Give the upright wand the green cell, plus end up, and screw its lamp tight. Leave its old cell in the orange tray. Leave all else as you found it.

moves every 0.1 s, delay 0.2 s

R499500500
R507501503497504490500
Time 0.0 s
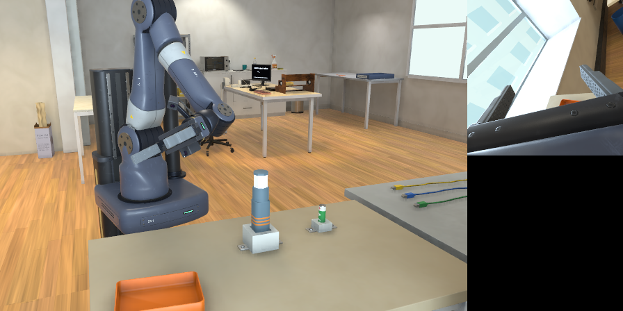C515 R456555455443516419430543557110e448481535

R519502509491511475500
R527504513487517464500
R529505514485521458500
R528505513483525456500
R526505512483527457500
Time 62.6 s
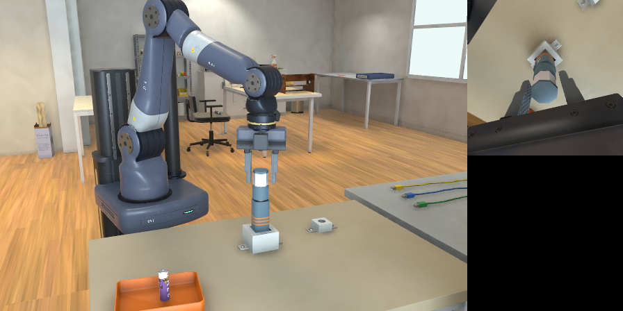C515 R516581482500600500600500495047e456484528

R499500500500448500500
R499500500500448501500
R499500500500448501500
R499499500500448500500
R499499500500448500500
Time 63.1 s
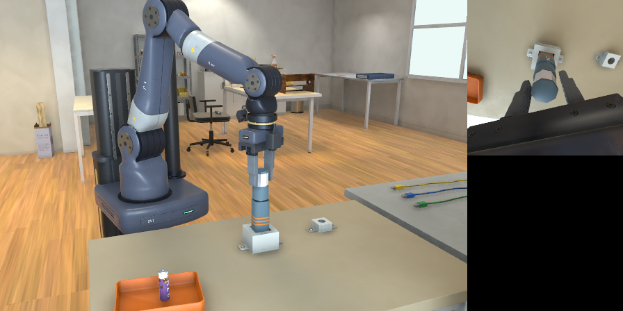C515 R516581482499600500559500580047e456484528

R499500500500448500500
R499500500500449500500
R499499500500448500500
R499499500500448501500
R499500500500449501500
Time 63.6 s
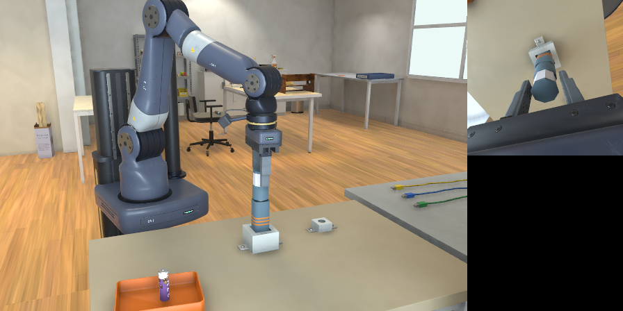C515 R516581482500600500466500594047e456484529

R499500500500448500500
R499499500500448500500
R499499500500448500500
R499499500500448500500
R499500500500452500500
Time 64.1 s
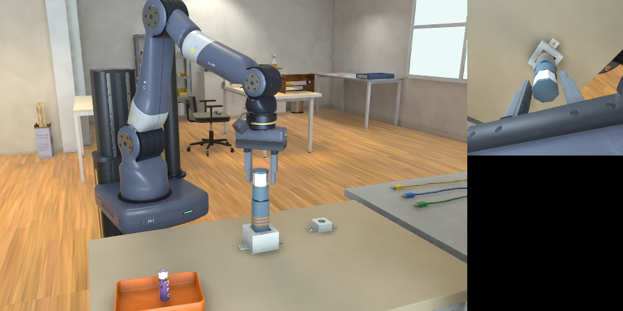C515 R516581482500600500403500524047e456484529

R499500500500470500500
hold
hold
hold
R499499500500500500460
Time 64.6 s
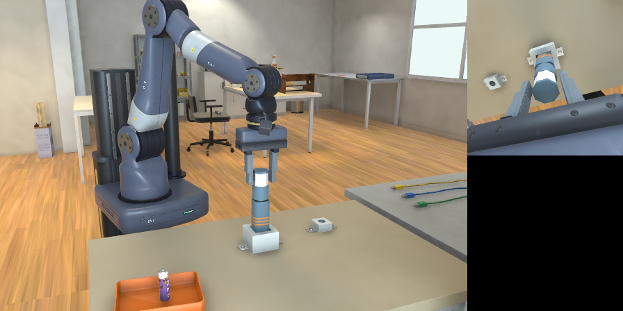C515 R515581482500600500405500468047e456484529

R499499500500500500460
R499499500500500500460
hold
R499500500500512500500
R499500501500533500500
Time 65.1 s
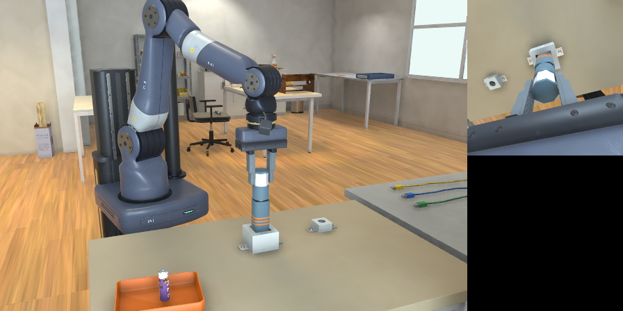C515 R515581482500600500405500468036e456484529

R499500501500547500500
R499500500500552500500
R499500500500552499500
R499500500500552499500
R500500500500552499500
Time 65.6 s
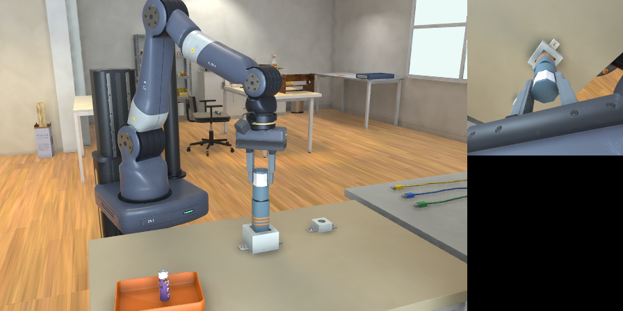C515 R515581482500600500408500538036e456484529

R500500500500552500500
R500500500500552499500
R499500500499552499500
R499500500499553499500
R499500500499553499500
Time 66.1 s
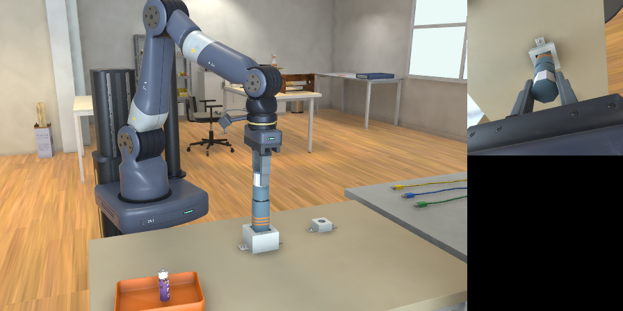C515 R515581482499600500479500598036e457484528

R500500500499552500500
R500500500500552500500
R499500500499552499500
R499500500499552499500
R499500500500552500500
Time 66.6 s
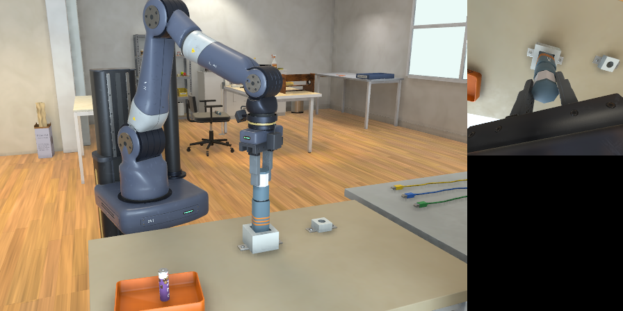C515 R516581482499600501571500571036e457484528

R499500499500552500500
R499500500499552500500
R499500500499552500500
R499500500500552500500
R499500500500552499500
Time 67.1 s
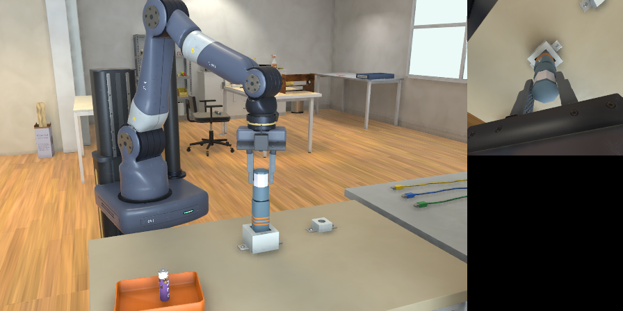C515 R516581482500600500598500480036e456484528

R499500500499552500500
R499500500499552500500
R499500500500551499500
R499500500500553499500
R499500500499552500500
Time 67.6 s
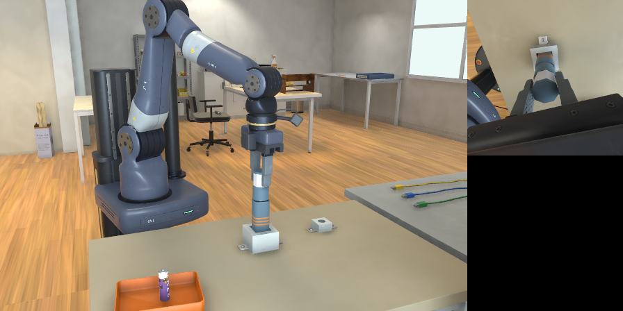C515 R515581482500600500538500408036e456484528

R500500500499551500500
R499500500500540500500
R499500500500519500500
R499500500499505500500
hold
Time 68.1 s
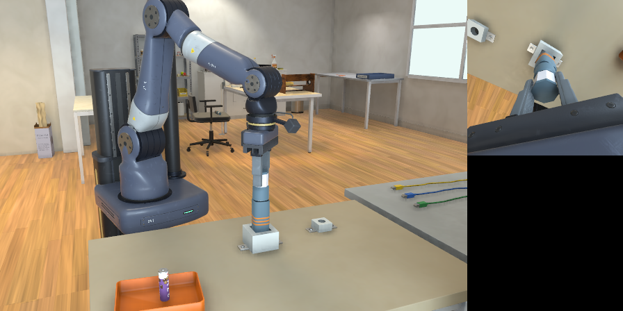C515 R515581482500600501456501410036e456484528

hold
R499500500500500500511
hold
hold
R499499500
R499499500500488500500
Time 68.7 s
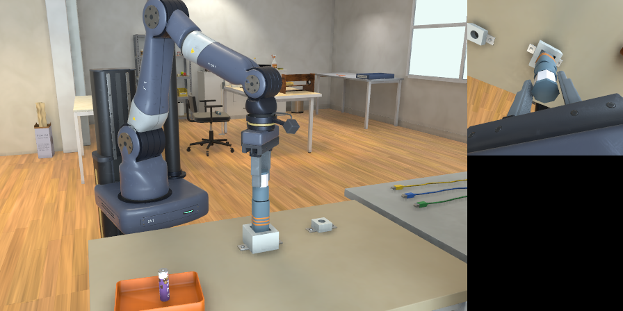C515 R515581482500600501455500411046e456484528

R499499500500467500500
R499499500500453500500
R499499500500449500500
R499500500500449500500
R499500500500448500500
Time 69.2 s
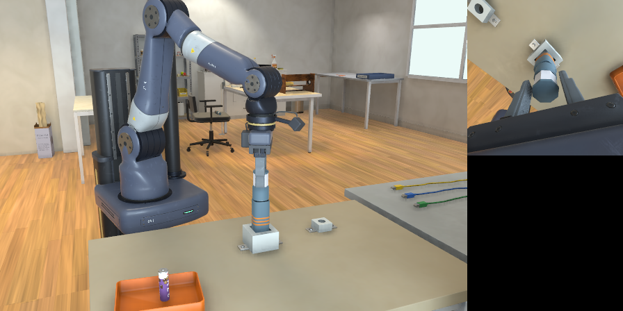C515 R515581482500600500495500400047e456484528

R499499500500448500500
R499499500500448500500
R499500500501449500500
R499500500501448501500
R499499500500447501500
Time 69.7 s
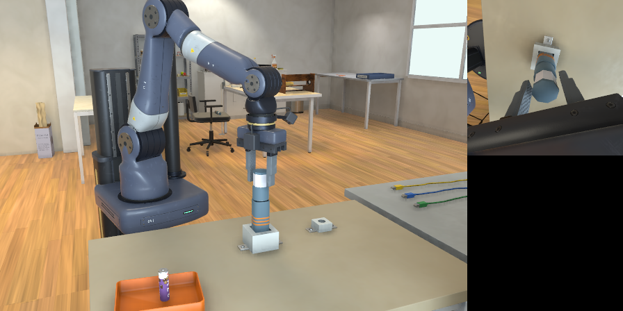C515 R515581482500600500580500440047e456484528

R499499500500447500500
R499500500500448500500
R499500500500449500500
R499499501500448500500
R499499500500448500500
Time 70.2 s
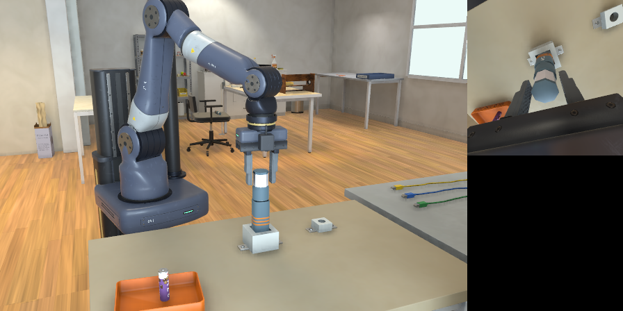C515 R515581482500600500594500533047e456484528

R499500500500448501500
R499500500500449501500
R499499500500448500500
R499499500500447500500
R499499500500448501500
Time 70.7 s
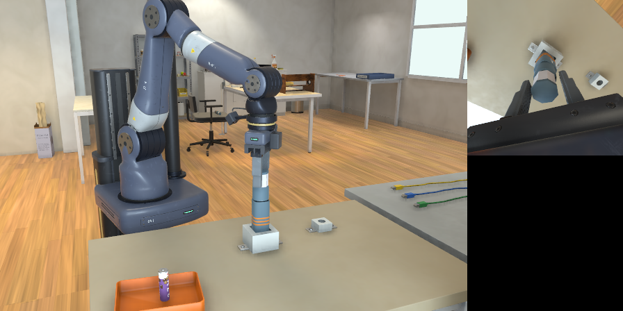C515 R515581482500600500525500597047e456484528

R500500500500449501500
R499500500500449500500
R499500500500448500500
R499499500500448500500
R499499500500448501500
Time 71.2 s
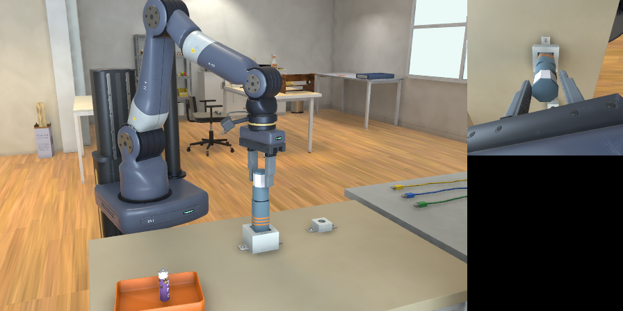C515 R516581482500600500433500574047e456484528

R499499500500448501500
R499500500501449500500
R499500500501460500500
R499499500500481500500
hold
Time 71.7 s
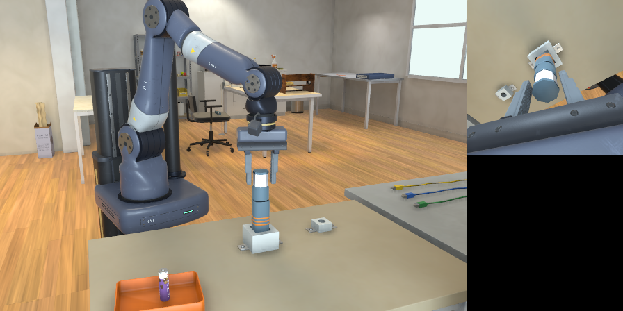C515 R515581482500600500401500485047e456484528

hold
R499500500500500500500
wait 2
R499499500500500500460
R499499500500500500460
R499500500500500500460
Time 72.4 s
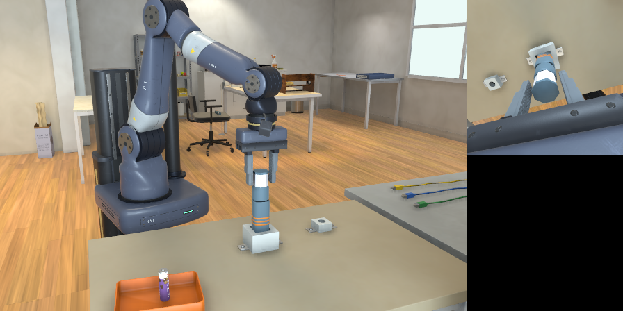C515 R515581482500600500405500469047e456484528

R499500501500500499464
hold
hold
R500500500500512500500
R500500500500533500500
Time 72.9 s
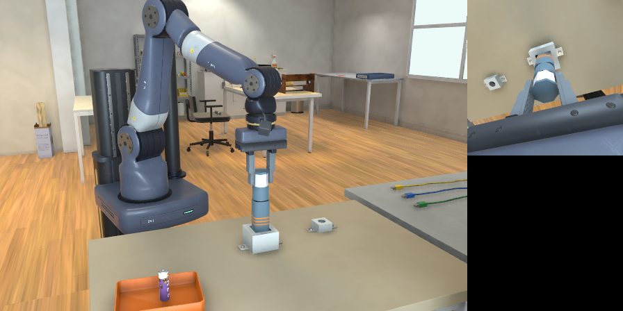C515 R515581482500600500405500469036e456484529

R499500500500547499500
R499500500500551499500
R500500500500551499500
R500500500500553500500
R500500500499552499500
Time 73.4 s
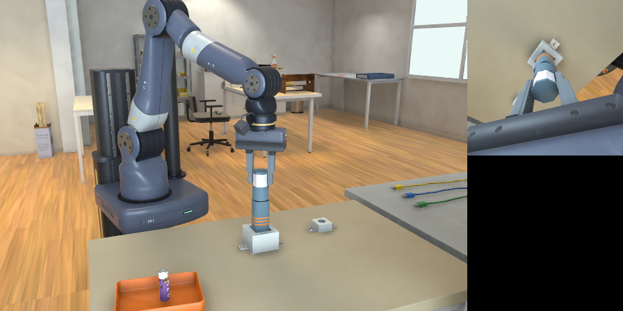C515 R515581482500600500408500539036e456484528

R499500500499551499500
R499500500499552499500
R500500500499552499500
R500500500499552499500
R500500499499552500500
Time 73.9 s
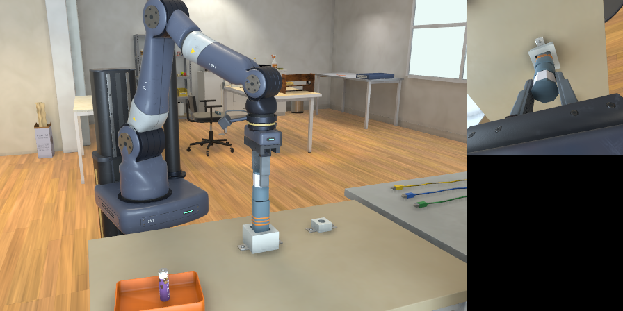C515 R515581482500600500480500598036e457484528

R499500499499551500500
R499500499499552499500
R499500500499553499500
R499500500499552500500
R499500500499551500500
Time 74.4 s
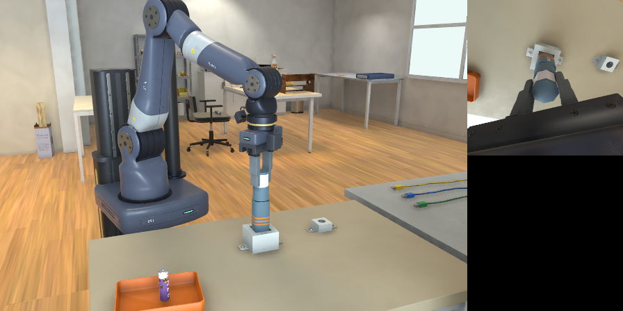C515 R516581482500600501571499571036e457484528

R499500500499553500500
R499500500500552500500
R499500500500552500500
R499500500500551500500
R499500500500552500500
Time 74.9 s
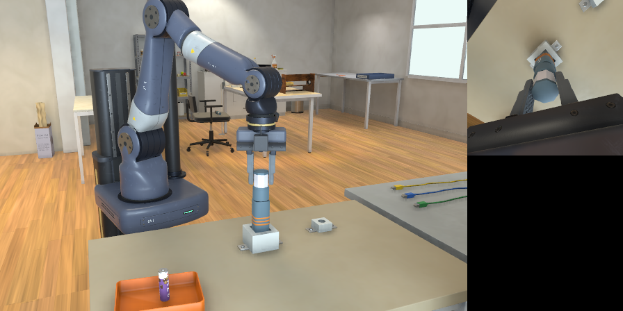C515 R516581482500600500598500480036e457484528

R499500500500552500500
R499500500500552500500
R499500500500552500500
R499500500500552500500
R499500500500553500500
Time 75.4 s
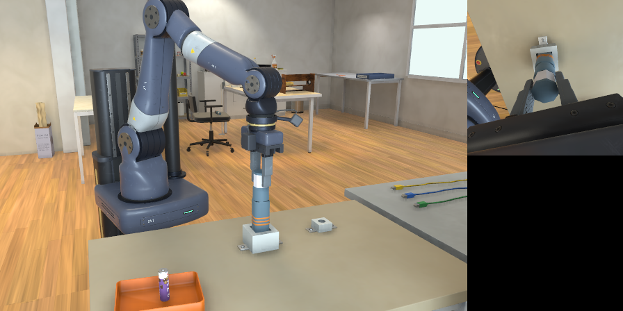C515 R516582482500600500539500408036e457484528

R499500500500552499500
R499500501500540499500
R499500501500519500500
hold
R499500500500500500500
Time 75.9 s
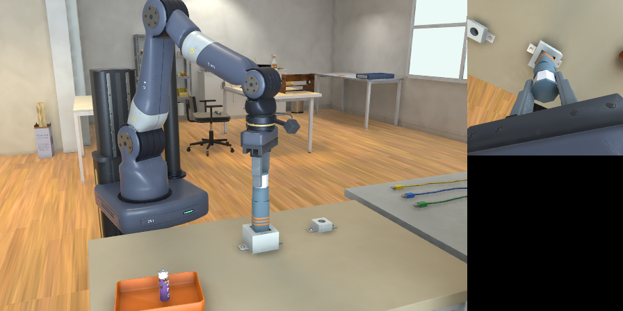C515 R515582482500600500456500410036e456484528

hold
R499500500500500500511
hold
hold
hold
R499499500500488500500
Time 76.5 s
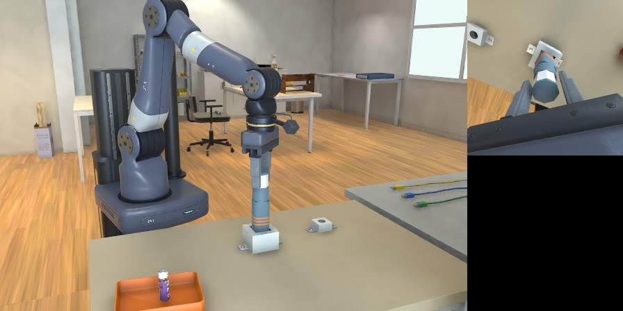C515 R515582482500600500455500411047e456484528

R499499500500467500500
R499499500500453500500
R499499500500449500500
R499500500500449500500
R499500500500449500500
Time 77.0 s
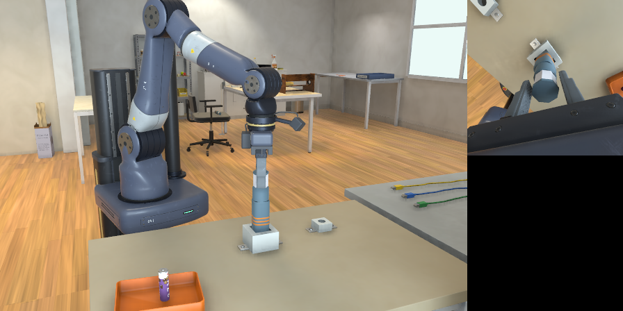C515 R515582482500600500506500400047e456484528

R499499500500448501500
R499499500500449501500
R500500501501448500500
R499500500501449500500
R499499500500449500500
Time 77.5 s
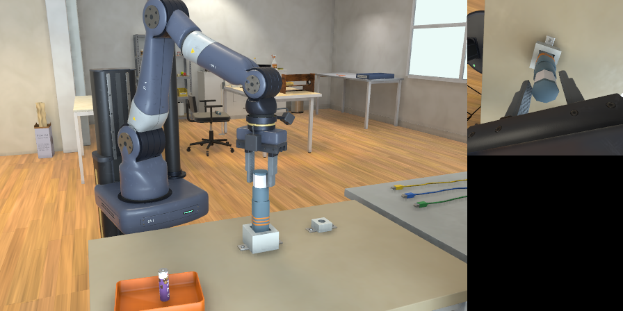C515 R515582482500600500586500449047e457484528

R499499500500449500500
R499499500500448501500
R499500500500448501500
R499500500500449500500
R499500500500448500500
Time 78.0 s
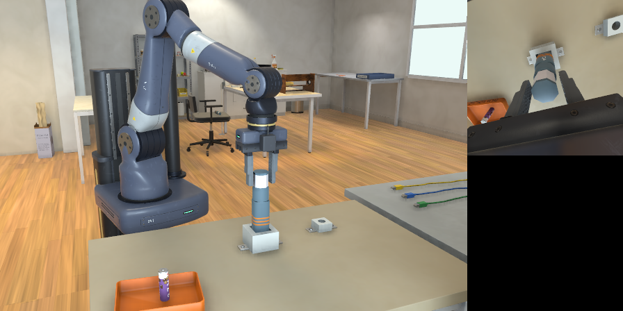C515 R515582482499600500590500543047e457484528

R499499500500460500500
R499499500500480500500
hold
hold
R499500501500500500460
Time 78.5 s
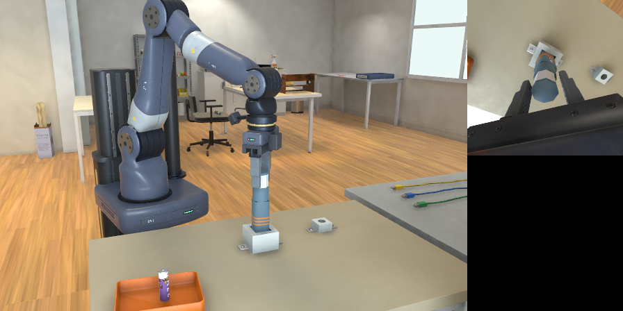C515 R515582482500600500545500589047e456484528

R499500501500500500460
R499499500500500500460
R499499500500500500462
R499499500500504500500
R499499500500521500500
R499499500500540500500
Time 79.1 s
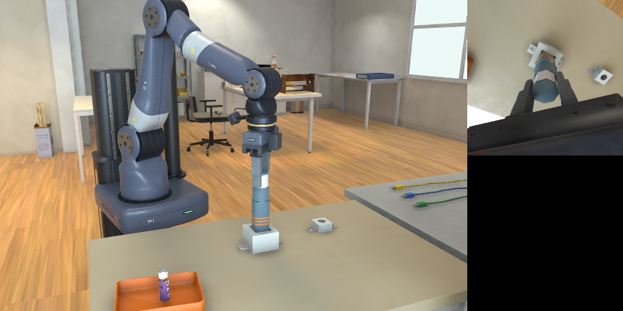C515 R515582482500600500545500590036e457484528

R499499500500548500500
R499499500500550500500
R499499500500551499500
R499499500500551499500
R499499500500550500500
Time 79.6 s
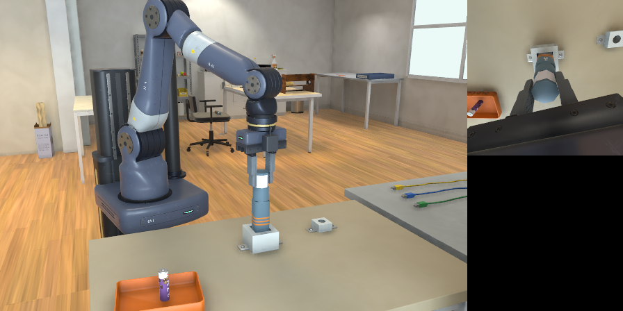C515 R515582482499600500591500541036e457484528

R500499500499550500500
R499499500499550500500
R499499500499549499500
R499499500499550499500
R500499500500548499500
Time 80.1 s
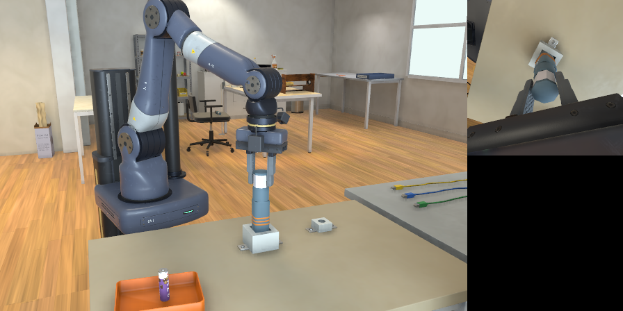C515 R515582482500600501586501450036e457485528

R500499500500542499500
R499499500499536500500
R499499500499529500500
R499499500500523500500
R499499500500514499500
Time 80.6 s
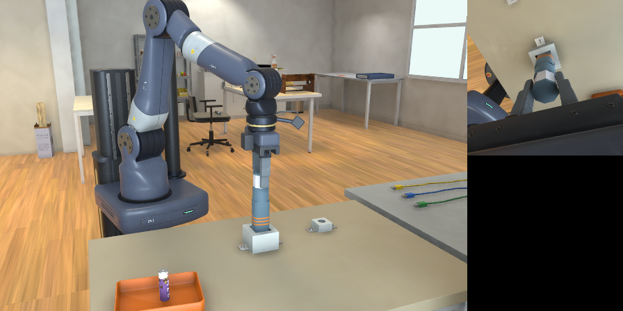C515 R515582482500600500523500403037e457484528

hold
R499499500500503500500
hold
hold
R499499500500501500534
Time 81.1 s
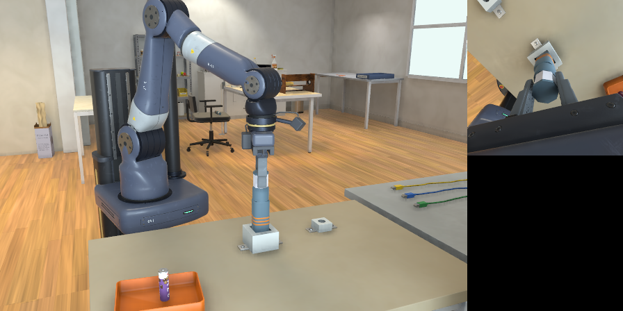C515 R516582482500600500502500400036e457484528

hold
hold
hold
hold
hold
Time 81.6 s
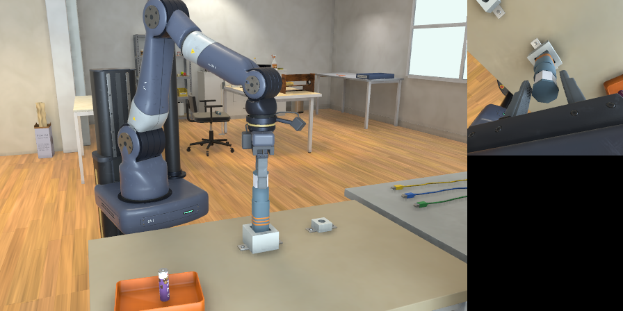C515 R516582482500600500501500400053e457484528

R499497501
R499483501
R498468501499500499500
R495465503495500494500
R492470505491500488500
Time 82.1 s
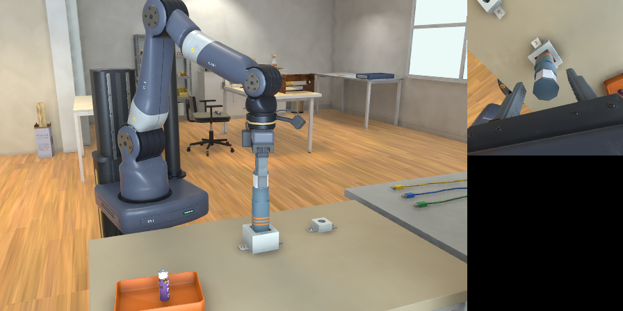C515 R516579482500600500501500400070e456484529

R489476508489500486500
R487481509489500485500
R487485510489500485500
R486486511489500486500
R485488511490500488500
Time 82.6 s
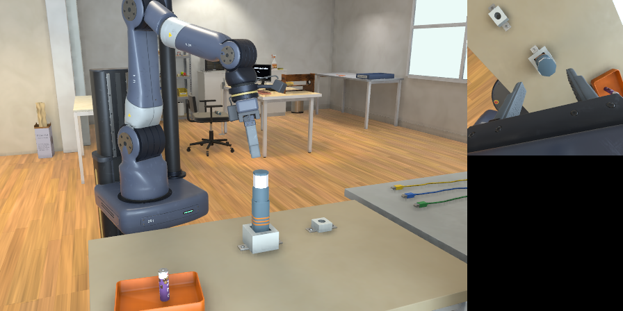C515 R512564485520597485499484401070e438479543

R485489511492500489500
R490493507495500494500
R496498502498500498500
hold
R500500499
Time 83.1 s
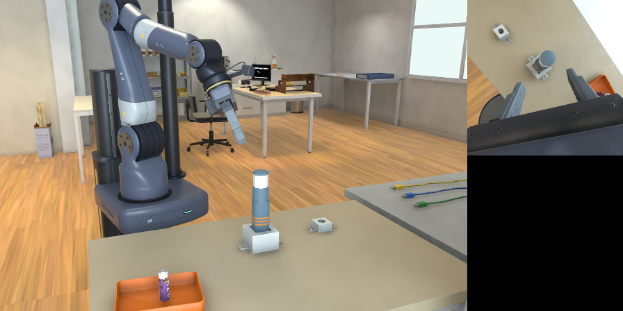C515 R504558490539587469494468405070e419479558

hold
hold
hold
hold
hold
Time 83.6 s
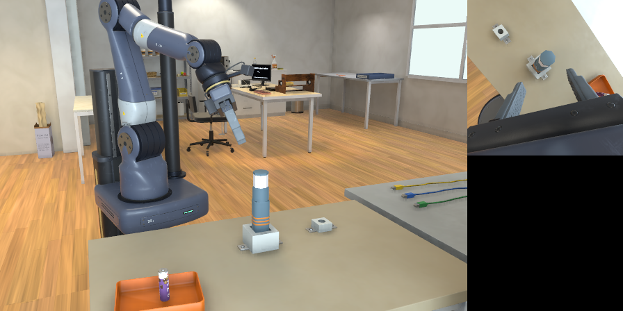C515 R505558490539586469494468405070e419479558

hold
hold
hold
hold
hold
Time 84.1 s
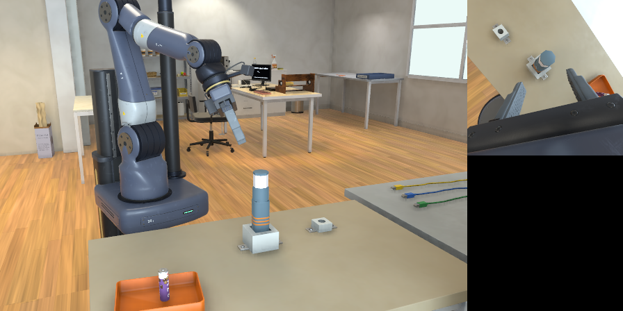C515 R505558490539586469494468405070e419479558

done
